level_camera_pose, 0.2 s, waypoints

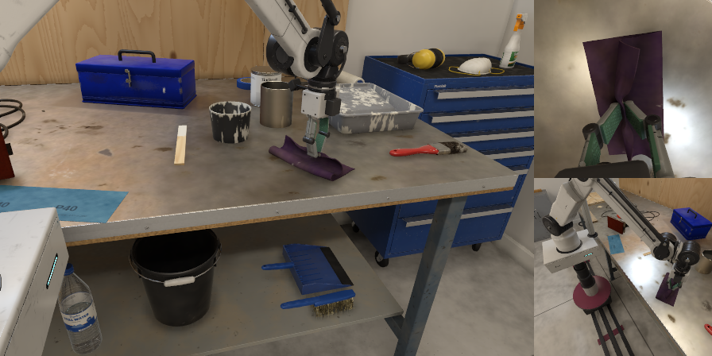R 131 382 861, 0 100 0, -69 0 -73, 5. Base. Camera 1290, 2 47 88, 100 -3 0
R533595465500600500431500427005 B500500500

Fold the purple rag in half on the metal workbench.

R533596465500600500432500426000 B499500500
